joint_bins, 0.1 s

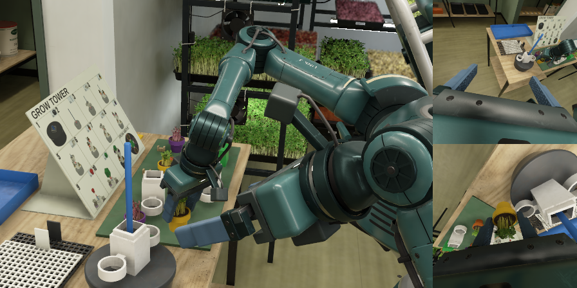R joints 110 38 -112 117 -98 86 -57, 443 -188 161, 25 -26 -93, 72 70 0, 49. L joints 57 74 -2 123 -73 85 9, 384 271 439, 63 -54 -56, -66 -75 0, 110. Torso joints 396. Base. Camera 424 759 737, -5 -91 -41, -100 3 4

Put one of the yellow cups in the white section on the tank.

127 112 133 116 137 135 143 110 128 128 128 128 128 128 128 255 128 128 128 128
